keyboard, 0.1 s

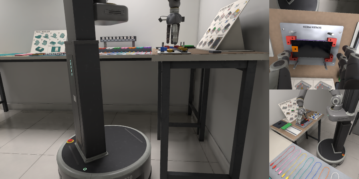R 261 2 1245, 1 100 1, 10 -1 99, 152, tips 0 -92 176, 30 99 174, 0 89 178, -30 99 174. Base. Camera 909, -1 26 97, 100 2 0

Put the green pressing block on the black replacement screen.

> d15 r3 w19 x1 thumb 0 -1 -1 index 0 5 -4 ring 0 3 -3
